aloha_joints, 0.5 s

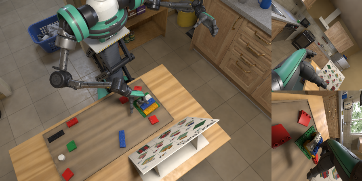R joints 29 46 -38 110 54 -60 -61, 501 -164 962, 56 -20 -80, 7 98 -19, 71, tips 15 -12 123, 10 103 124, 6 43 74, -10 40 66, -22 40 59. L joints -11 44 32 106 -66 46 -149, 472 376 1191, 39 -92 -2, -92 -39 2, 96, tips 15 12 123, 21 -106 124, 4 -106 125, -13 -107 122, -28 -104 102. Torso joints 363. Base. Camera 892 -484 2014, -40 31 -86, 66 75 -4
[-0.199, 0.764, 0.553, 1.846, -1.158, 0.797, -2.596, 1.00, 0.015, 0.012, 0.123, 0.021, -0.106, 0.124, 0.004, -0.106, 0.125, -0.013, -0.107, 0.122, -0.028, -0.104, 0.102, 0.501, 0.810, -0.656, 1.911, 0.944, -1.040, -1.063, 0.73, 0.015, -0.012, 0.123, 0.010, 0.103, 0.124, 0.006, 0.043, 0.074, -0.010, 0.040, 0.066, -0.022, 0.040, 0.059, 0.363, 0.000, 0.000, 0.000]

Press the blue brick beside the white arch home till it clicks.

[-0.189, 0.769, 0.543, 1.837, -1.158, 0.795, -2.596, 1.00, 0.015, 0.012, 0.123, 0.021, -0.106, 0.124, 0.004, -0.106, 0.125, -0.013, -0.107, 0.122, -0.028, -0.104, 0.102, 0.514, 0.794, -0.678, 1.888, 0.928, -1.062, -1.064, 0.75, 0.015, -0.012, 0.123, 0.019, 0.107, 0.123, 0.006, 0.043, 0.074, -0.010, 0.040, 0.066, -0.021, 0.039, 0.059, 0.362, 0.000, 0.000, 0.000]
